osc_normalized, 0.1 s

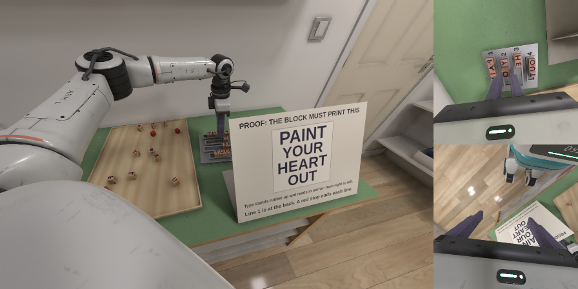R 343 -146 377, 0 0 -100, 0 100 0, 128. L 564 313 73, 1 0 -100, -76 -65 -1, 19. Base. Head 34 43. Camera 139 46 464, 61 41 -68, 56 -83 0

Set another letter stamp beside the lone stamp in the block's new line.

[0.000, 0.000, 0.000, 0.000, 0.000, 0.000, -1.00, 0.000, -0.003, -0.028, 0.000, 0.000, 0.000, 1.00, 0.000, 0.000, 0.000, 0.000, 0.000]
